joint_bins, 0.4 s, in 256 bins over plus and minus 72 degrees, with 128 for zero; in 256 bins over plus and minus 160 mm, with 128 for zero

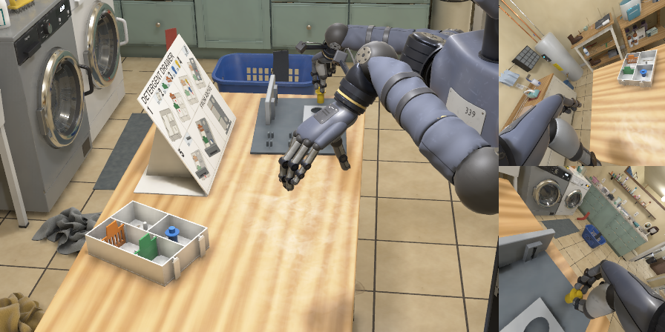R joints 111 140 -106 97 42 -70 62, 71 -775 939, 0 0 -100, -11 -99 0, 12, tips 15 33 125, 24 60 126, 6 60 125, -10 40 66, -22 39 60. L joints 109 32 -79 118 77 -98 84, 466 65 1202, 0 0 -100, -100 0 0, 96, tips 15 12 123, 21 -106 124, 4 -106 125, -13 -107 122, -28 -104 102. Torso joints 735. Base. Camera 946 1132 1909, -27 -82 -51, -94 34 -4

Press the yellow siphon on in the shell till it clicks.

128 128 128 128 128 128 128 22 128 126 127 128 129 128 128 123 128 128 128 128 128 128 128 128 128 128 128 128 128 128 255 128 128 128 128 128 128 128 128 128 128 128 128 128 128 128 128 128 128 128
